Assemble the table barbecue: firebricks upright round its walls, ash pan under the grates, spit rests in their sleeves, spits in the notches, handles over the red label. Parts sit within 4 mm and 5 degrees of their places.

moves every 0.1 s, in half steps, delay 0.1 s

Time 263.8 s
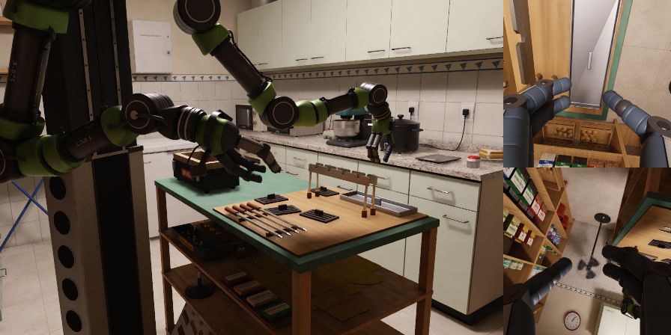C512 R509538429575560528444535576034t500474646i512525647m488525647e377533450 L616565590496600497584505554033t500526645i512475646m488475647e522519555

L489626503t500496500i500504500m500505500
L485626508i500503501
L482622509t500499502i500502502m500503501
L486606506t500500501i500500501m500501500
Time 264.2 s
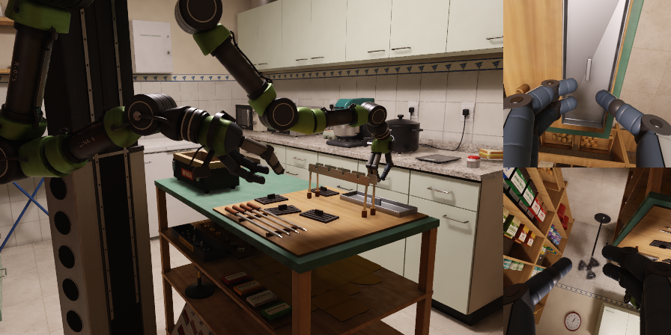C512 R510539428575560528444534576034t500474646i512525647m488525647e378534450 L616584590495600497584506554020t500519645i512481646m488482646e521520555

L489584503t500489496i500509497m500509497
L496564500t500499500i500502500m500501500
L496548498501502498500t500494498i500506498m500504499
L496530498t500504502i500498501m500496501
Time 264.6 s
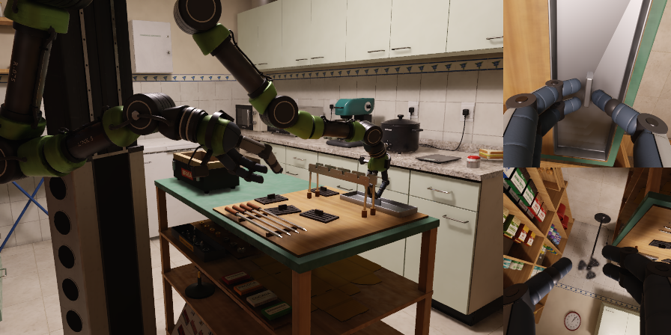C512 R509538428575560528444534576034t500474646i512525647m488525647e378533450 L614599591495600497584506554009t500513644i512486645m488488645e523519556

Lm500497501
L496504500501500498500t500504501
hold
hold
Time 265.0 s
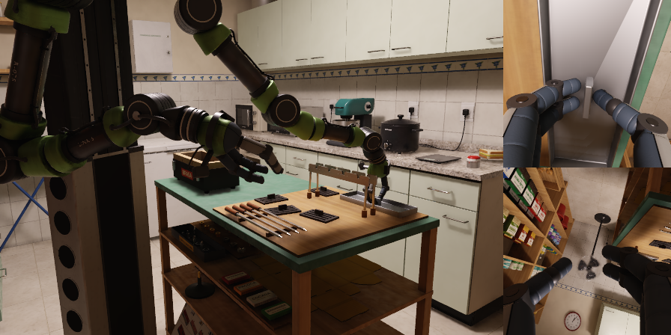C512 R510538428575560528444534576034t500474646i512525647m488525647e378533450 L614603591495600497584505553015t500516645i512484646m488484646e524518557

hold
Lt500497500i500504500m500504500
L498496499t500496500m500505500
Li500504500m500505500
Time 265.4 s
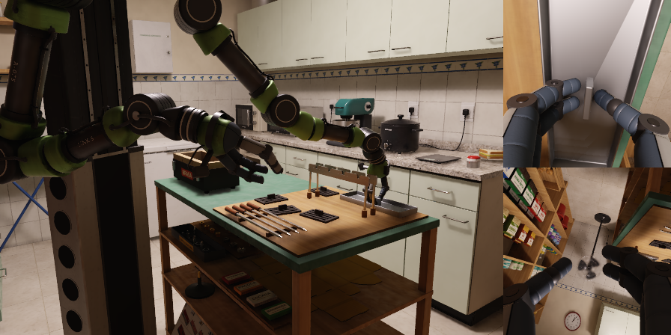C512 R510538428575560528444534576034t500474646i512525647m488525647e378533450 L614603591496600498584505554013t500516645i512485646m488486647e524518557

Lt500496500i500505500m500505500
Lt500496500m500505500
Lt500498500i500505500m500505500
Lt500499500i500501500m500501500
